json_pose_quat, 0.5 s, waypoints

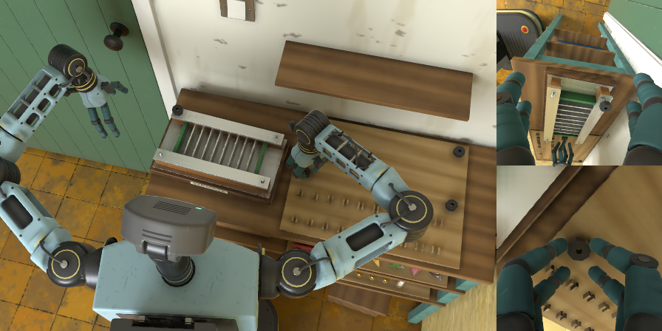R 431 -271 53, 0 1 -100, 55 -83 -1, 22, tips 19 -19 131, 19 19 131, -19 18 131, -19 -19 131. L 512 245 185, -1 -24 -97, 100 -1 0, 112, tips 19 66 131, 19 -66 131, -19 -66 131, -19 66 131. Base. Camera -209 -183 1409, 43 5 -90, 5 -100 -3
{"right": {"position": [0.431, -0.271, 0.053], "rotation": [0.004, -0.957, -0.289, -0.002], "gripper": 0.022, "thumb": [0.019, -0.019, 0.131], "index": [0.019, 0.019, 0.131], "middle": [-0.019, 0.018, 0.131], "ring": [-0.019, -0.019, 0.131]}, "left": {"position": [0.512, 0.245, 0.185], "rotation": [0.084, 0.707, 0.697, -0.087], "gripper": 0.112, "thumb": [0.019, 0.066, 0.131], "index": [0.019, -0.066, 0.131], "middle": [-0.019, -0.066, 0.131], "ring": [-0.019, 0.066, 0.131]}, "base": [0.000, 0.000, 0.000]}

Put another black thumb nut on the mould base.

{"right": {"position": [0.430, -0.271, 0.034], "rotation": [0.000, -0.957, -0.289, 0.001], "thumb": [0.019, -0.019, 0.132], "middle": [-0.019, 0.019, 0.131]}}
